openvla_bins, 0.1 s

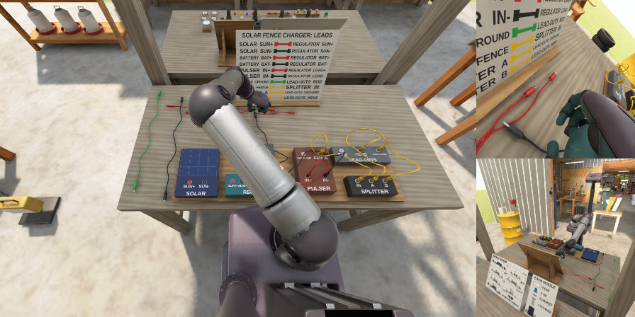R 94 -222 926, 0 50 87, 99 -13 7, 13, tips 17 27 106, 17 66 108, 7 44 74, -10 40 66, -22 39 60. Base. Head 0 62. Camera 1642, 0 -47 -88

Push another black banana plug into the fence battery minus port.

128 130 130 130 127 129 36 128 128 128 128 128 128 128 128 128 128 128 128 128 128 128 128 128 128 128 128
